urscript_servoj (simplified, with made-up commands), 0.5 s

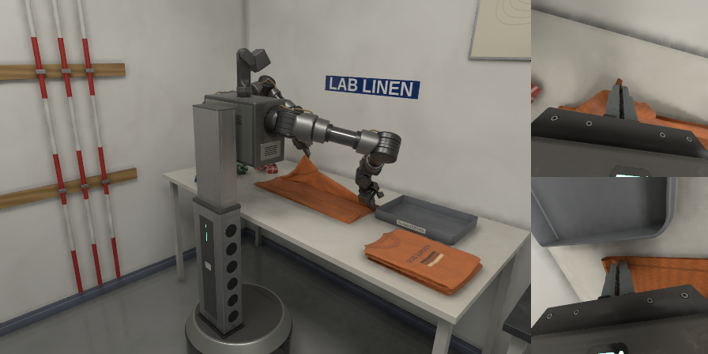R joints 74 62 -112 108 -28 -36 28, 527 -405 28, 53 0 -85, -85 0 -53, 4. L joints 106 8 -126 102 -55 -26 3, 614 98 173, 57 0 -82, 0 -100 0, 4. Torso joints 781. Base. Camera -986 -1258 736, 64 69 -32, 73 -68 1
right: servoj([1.2908, 1.0853, -1.9503, 1.8780, -0.4869, -0.6284, 0.4903])
right: rq_move(246)
left: servoj([1.8500, 0.1321, -2.2065, 1.7849, -0.9623, -0.4568, 0.0487])
left: rq_move(247)
set_torso([0.781])
set_base([0.000, 0.000, 0.0000])

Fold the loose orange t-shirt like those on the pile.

right: servoj([1.2903, 1.0839, -1.9503, 1.8771, -0.4868, -0.6297, 0.4911])
right: rq_move(253)
left: servoj([1.7647, 0.0784, -2.2044, 2.0228, -1.1512, -0.6932, 0.3710])
left: rq_move(254)
set_base([0.000, 0.000, -0.0001])
